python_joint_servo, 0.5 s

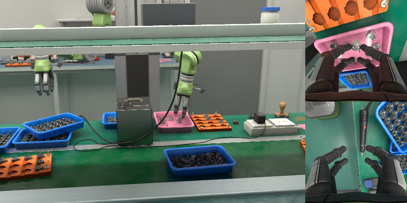R joints 35 -3 53 67 107 163 76, 433 -444 157, 0 2 -100, 100 -7 0, 47, tips 18 -31 146, 18 31 146, -18 31 146, -18 -31 146. L joints 1 4 56 34 149 119 -56, 555 165 64, -4 -17 -99, 96 -27 0, 20, tips 18 17 147, 18 -18 147, -18 -10 144, -18 11 144. Torso joints 713. Base. Camera 1971 -67 525, -96 7 -27, 8 100 -1
right.servo_j([0.617, -0.053, 0.931, 1.171, 1.871, 2.848, 1.319])
right.gripper.move(0.047)
right.move_thumb(0.018, -0.031, 0.146)
right.move_index(0.018, 0.031, 0.146)
right.move_middle(-0.018, 0.031, 0.146)
right.move_ring(-0.018, -0.031, 0.146)
left.servo_j([0.022, 0.076, 0.971, 0.590, 2.609, 2.071, -0.982])
left.gripper.move(0.020)
left.move_thumb(0.018, 0.017, 0.147)
left.move_index(0.018, -0.018, 0.147)
left.move_middle(-0.018, -0.010, 0.144)
left.move_ring(-0.018, 0.011, 0.144)
torso.move(0.713)
base.move(0.000, 0.000, 0.000)

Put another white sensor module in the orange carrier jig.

right.move_thumb(0.018, -0.032, 0.147)
right.move_index(0.018, 0.032, 0.146)
right.move_ring(-0.018, -0.032, 0.146)
left.servo_j([0.175, 0.163, 0.825, 0.690, 2.655, 1.975, -0.290])
left.gripper.move(0.005)
left.move_thumb(0.018, 0.011, 0.144)
left.move_index(0.018, -0.009, 0.144)
left.move_middle(-0.018, -0.010, 0.143)
left.move_ring(-0.018, 0.010, 0.143)
